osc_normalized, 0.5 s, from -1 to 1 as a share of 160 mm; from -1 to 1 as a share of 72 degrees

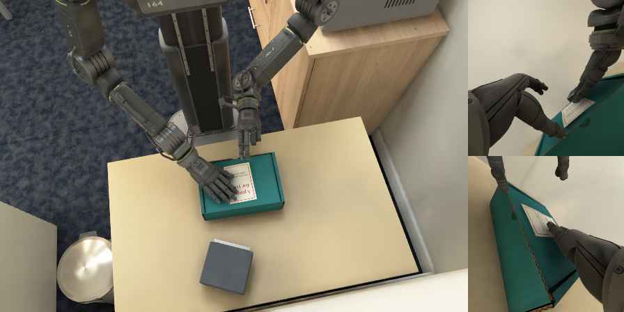R 399 -8 40, 20 17 -96, 73 63 26, 25, tips 47 87 63, 22 120 82, 4 130 84, -15 122 82, -33 104 71. L 351 90 127, 78 -9 -62, -60 14 -79, 77, tips 13 7 104, 20 -83 106, 5 -81 106, -9 -34 55, -18 -33 50. Base. Camera 753 21 1051, -39 4 -92, 17 98 -3

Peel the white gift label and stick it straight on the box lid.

[-0.223, 0.123, 0.094, 0.000, 0.000, 0.000, 0.54, 0.000, 0.000, 0.000, 0.005, 0.010, -0.014, 0.001, -0.004, 0.007, 0.003, 0.010, -0.007, 0.000, 0.000, 0.000, 0.154, 0.490, 0.401, 0.000, 0.000, -0.178, -1.00, 0.000, 0.000, 0.000, 0.000, -0.018, -0.006, 0.000, -0.014, 0.000, 0.000, 0.000, 0.000, 0.000, 0.000, 0.000, 0.000, 0.000, 0.000]
